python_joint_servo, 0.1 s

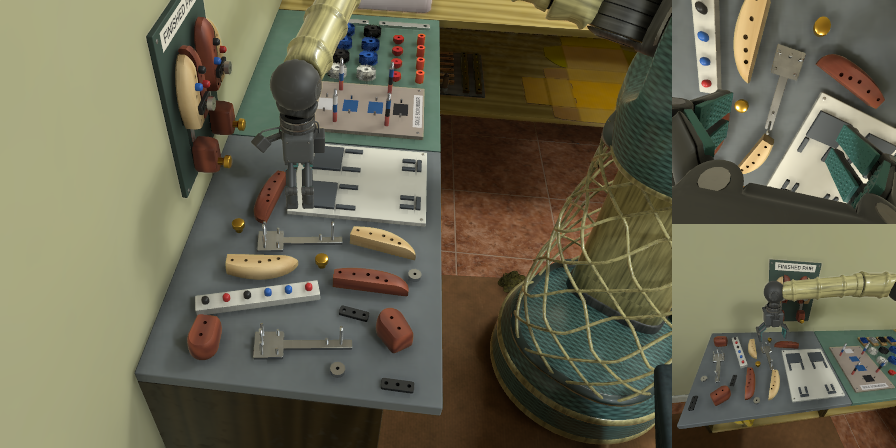R joints 117 68 55 97 -81 -79 71, 721 -539 151, -1 0 -100, -72 -69 0, 112. Torso joints 642. Base. Camera 1351 99 953, -53 -46 -71, -66 75 2
arm.servo_j([2.043, 1.193, 0.951, 1.687, -1.422, -1.383, 1.234])
arm.gripper.move(0.112)
torso.move(0.642)
base.move(0.000, 0.000, 0.000)

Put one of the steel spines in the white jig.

arm.servo_j([2.064, 1.190, 0.939, 1.690, -1.416, -1.388, 1.236])
torso.move(0.615)
